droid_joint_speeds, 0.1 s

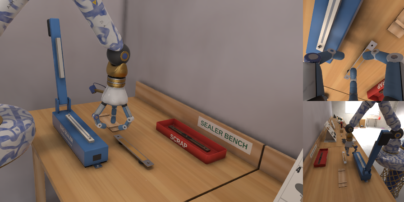R joints 25 32 18 115 -16 38 4, 460 -68 86, -4 0 -100, 100 0 -4, 48, tips 0 -32 132, 28 16 133, -28 16 133. Torso joints 575. Base. Camera 57 -813 490, 57 75 -33, 81 -57 9

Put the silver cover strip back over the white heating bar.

[0.34, 0.40, 0.18, -0.60, -0.24, 0.18, -0.13, 0.67, 0.000, 0.000, 0.000, 0.000, 0.000, 0.000, 0.000, 0.000, 0.000, 0.005, 0.000, 0.000, 0.00]
